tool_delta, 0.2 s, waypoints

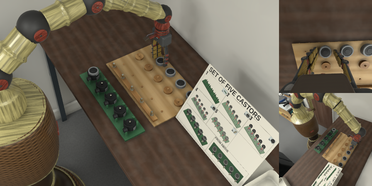R 96 1453 1423, 1 100 0, 52 0 -85, 62. Base. Camera 1491, 0 77 64, 100 1 0

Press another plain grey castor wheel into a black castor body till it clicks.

R500500500500500500460 B500500500
